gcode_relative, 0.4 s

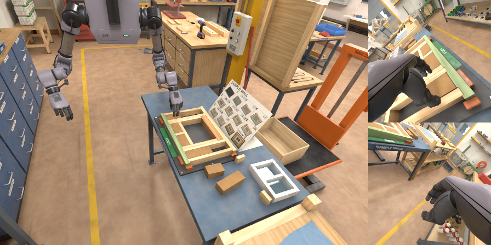R 400 -291 161, 0 0 -100, 87 50 0, 29, tips 15 25 124, 22 69 126, 5 68 125, -11 40 66, -27 38 60. L 330 315 87, 0 0 -100, -99 -16 0, 64, tips 15 -7 124, 24 -86 125, 5 -87 126, -11 -41 65, -27 -38 59. Base. Camera 1391 88 894, -74 22 -64, 22 97 8

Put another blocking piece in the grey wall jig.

T1 G91 G1 X0.0 Y0.0 Z0.0 A0.0 B0.0 C0.0 S28.6
T2 G91 G1 X28.9 Y30.1 Z0.7 A0.0 B0.0 C1.3 S42.2
T2 M100 (thumb) -0.1 -12.7 0.0
T2 M100 (index) -1.7 12.8 0.0
T2 M100 (middle) 0.0 11.6 0.0
T2 M100 (ring) 0.2 1.2 0.6
